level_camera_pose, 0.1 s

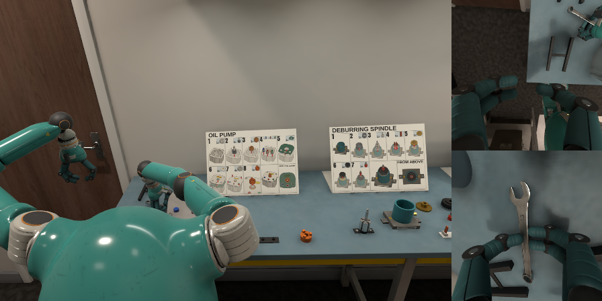R -326 825 1067, 12 97 19, -37 22 -90, 6, tips 0 -13 130, 12 10 130, -12 10 130. L -569 577 927, 1 100 1, 100 -1 -4, 26, tips 0 22 129, 12 -21 130, -12 -21 131. Base. Camera 828, -3 46 89, 100 6 0
R418706517512597519463522410006t500500500i500500500m500500500 L358644482501600501600499496026t500500500i500500500m500500500 B500500500

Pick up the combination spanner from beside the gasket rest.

R418706517512597519463522410004t500501499i500500501m500498499 Li500501500
